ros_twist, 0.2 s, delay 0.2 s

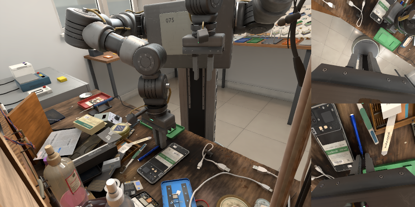R 468 -14 12, 0 0 -100, -41 -91 0, 14. L 360 107 215, 0 -1 -100, -8 -100 1, 28. Base. Camera 915 199 425, -80 -38 -47, -37 92 -11

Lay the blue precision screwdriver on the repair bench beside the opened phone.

right_twist: {linear: {x: 0.014, y: -0.006, z: 0.063}, angular: {x: 0.00, y: 0.00, z: 0.00}}
right_gripper: {position: 0.054}
left_twist: {linear: {x: 0.000, y: 0.000, z: 0.000}, angular: {x: 0.00, y: 0.00, z: 0.00}}
left_gripper: {position: 0.028}
cmd_vel: {linear: {x: 0.000, y: 0.000}, angular: {z: 0.00}}
